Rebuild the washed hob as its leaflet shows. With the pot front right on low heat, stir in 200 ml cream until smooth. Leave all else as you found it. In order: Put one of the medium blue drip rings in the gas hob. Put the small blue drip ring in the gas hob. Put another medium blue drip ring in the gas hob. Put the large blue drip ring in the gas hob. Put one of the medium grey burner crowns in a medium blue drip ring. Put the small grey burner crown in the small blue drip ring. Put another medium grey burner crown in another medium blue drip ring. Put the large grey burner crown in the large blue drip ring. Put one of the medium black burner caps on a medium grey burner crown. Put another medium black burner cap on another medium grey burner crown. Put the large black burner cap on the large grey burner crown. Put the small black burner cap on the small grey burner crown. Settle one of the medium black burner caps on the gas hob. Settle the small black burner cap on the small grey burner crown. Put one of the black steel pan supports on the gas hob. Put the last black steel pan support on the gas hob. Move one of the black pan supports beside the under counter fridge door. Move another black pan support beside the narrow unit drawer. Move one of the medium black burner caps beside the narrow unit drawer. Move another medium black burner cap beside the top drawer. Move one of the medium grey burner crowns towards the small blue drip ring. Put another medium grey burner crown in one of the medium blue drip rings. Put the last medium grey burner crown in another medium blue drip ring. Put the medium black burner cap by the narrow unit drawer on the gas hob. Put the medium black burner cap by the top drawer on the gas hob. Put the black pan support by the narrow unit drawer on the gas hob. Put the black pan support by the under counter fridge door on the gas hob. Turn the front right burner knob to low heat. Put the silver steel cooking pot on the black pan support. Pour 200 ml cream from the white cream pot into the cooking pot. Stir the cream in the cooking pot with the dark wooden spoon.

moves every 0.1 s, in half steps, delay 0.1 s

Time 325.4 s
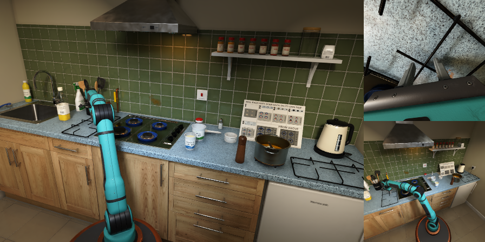C521 R332677683500600500455500589047

R500496498500500500460
R500498498500500500460
R500498498500500500464
hold
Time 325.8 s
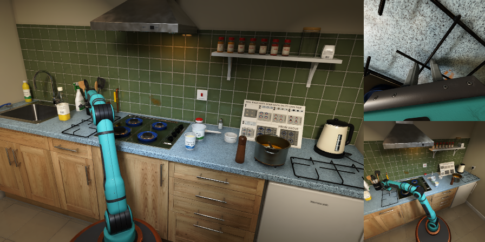C521 R332677683500600500455500589028

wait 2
R507488496
R516476494
R530454489
R539428485
R540396481
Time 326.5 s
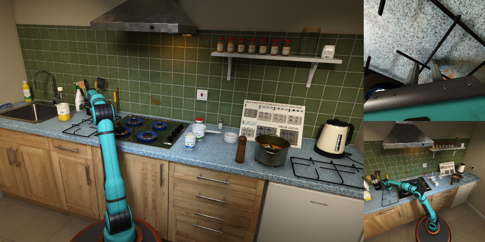C521 R334675683500600500454500589028

R536380480
R531368477
R527366476
R527366476
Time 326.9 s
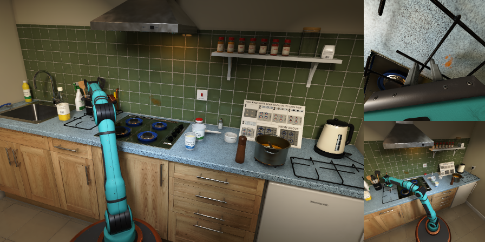C521 R340658680500600499454500589028

R527366476
R529366476
R529364476
R529366476
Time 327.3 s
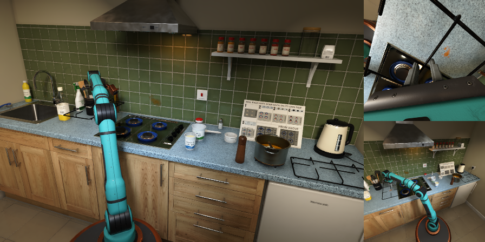C521 R344638677500600499454500589028

R531372477
R550398484
R570434491
R594498503
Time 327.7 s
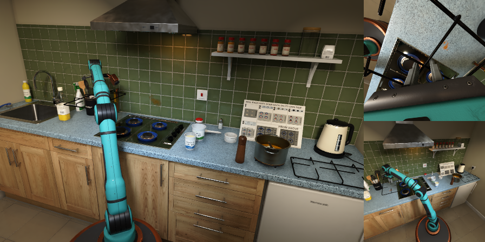C521 R349618673500600500454500589028

R608554513
R616596521
R618612524
R620616524500502498500
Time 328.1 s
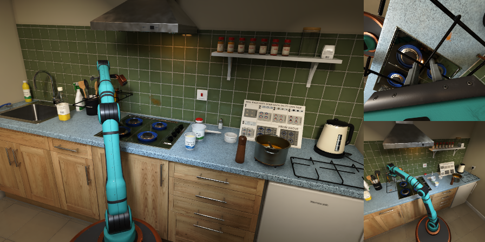C521 R365623675499600500454500589028

R620616522
R616612523
R610606522
R593594517
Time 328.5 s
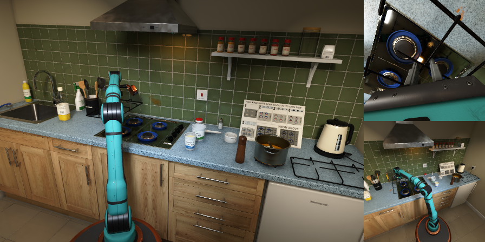C521 R384643680500600500454499589028

R575582513
R548562508
R526544502
R510524501
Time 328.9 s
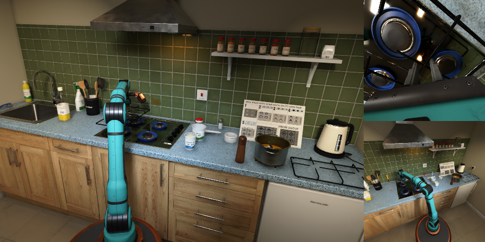C521 R397658683500600500455500589028

hold
hold
hold
hold
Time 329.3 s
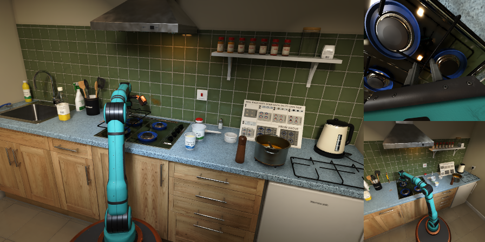C521 R399662683500600500455500589028

R500506498
R500520498
R500540498500498500500
R501554496
R501558496
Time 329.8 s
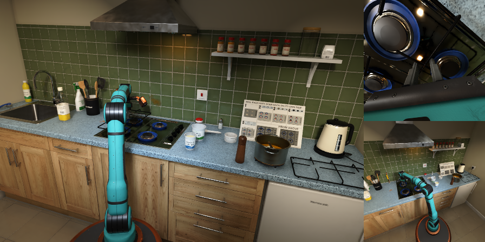C521 R399665683500600500455500589028

R499554496
R499542496
R499532498
hold
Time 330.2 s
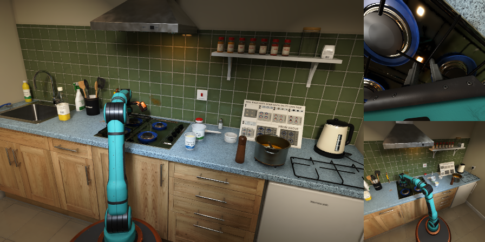C521 R398675683500600500454500589028

R500504498
hold
hold
R500492498
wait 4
R501498496500500500514
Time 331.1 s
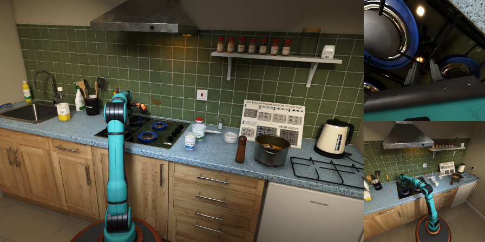C521 R398678683500600500454500589028

hold
hold
hold
hold
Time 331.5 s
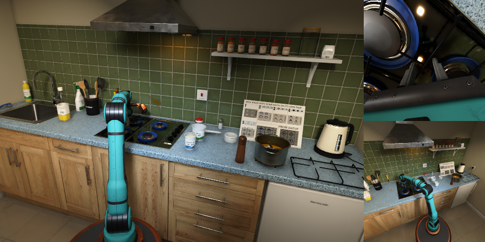C521 R399678683500600500454500589042

hold
R499494498
R499484498
R501470496
R513452491500494500500
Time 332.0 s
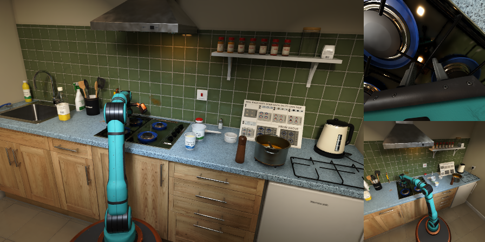C521 R398677683500600500454500589042

R530440481500488500500
R563440462500472500500
R595446443500458500500
R623452428500444500500
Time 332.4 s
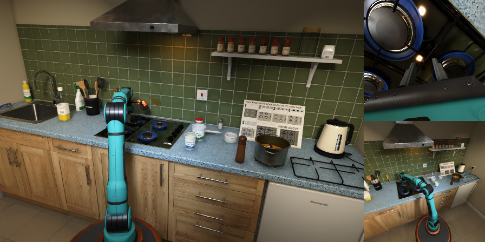C521 R402670681500600500449500586042

R638454417500436500505
R646454413500432500500
R649454410500430500500
R651454410500430500500
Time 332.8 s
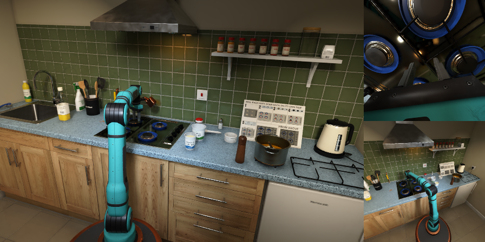C521 R423662669500600500424500564047

R651454410500430500500
R651454410500432498500
R651454410500432498500
R651454410500430498500
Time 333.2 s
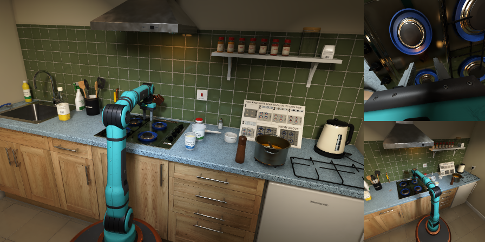C521 R447656655499600500405499530047

R651456410500430500500
R650456412500430500500
R648456413500432498500
R636460421500438498500
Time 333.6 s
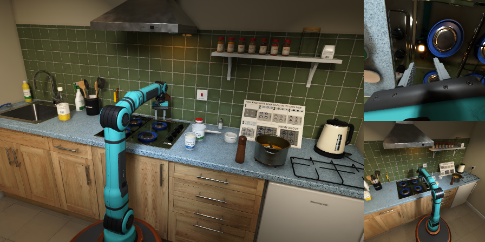C521 R471649641499600500400499492047

R617464430500446498500
R590472446499460498500
R563480462499472498500
R536488478499484498500
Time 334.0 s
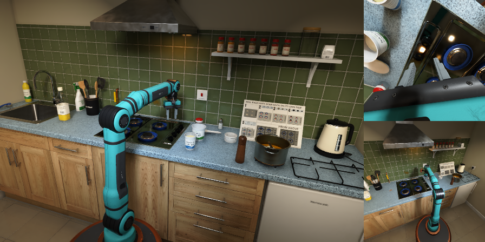C521 R491643630499600501408499461047

hold
hold
R500496498500500500500
hold
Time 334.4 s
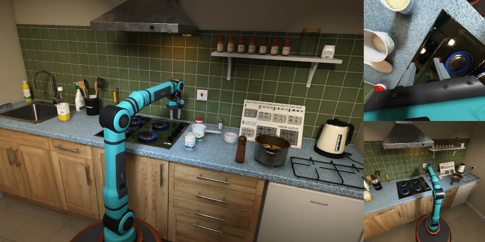C521 R496642627500600500411500454047

hold
R499498498 B501498500
B502493500
B505486500
B508479500
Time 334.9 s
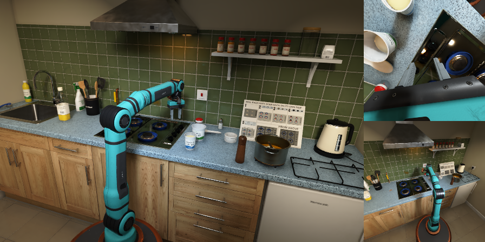C521 R497642627500600500411500454047

B511471500
B513464500
B515457501
B517451501
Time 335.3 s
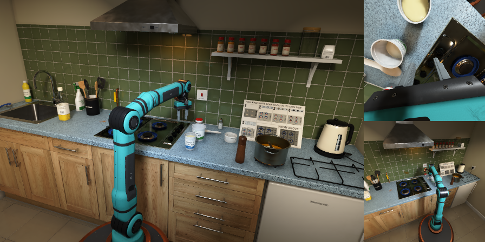C521 R510642623500600500411500454047

B519446500
B521441500
B523437500
B524434500
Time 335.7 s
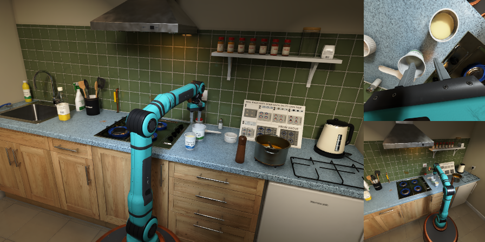C521 R533642615500600500411500454047

B525432500
B525430500
B526429500
B526429500
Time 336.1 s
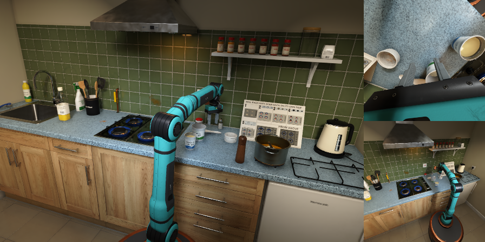C521 R562642606500600500411500454047

B525430501
B524432501
B523435500
B522438500
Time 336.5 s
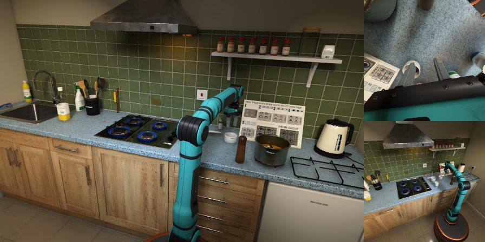C521 R591642597500600500411500454047

B521442500
B519447500
B517453500
B515459500
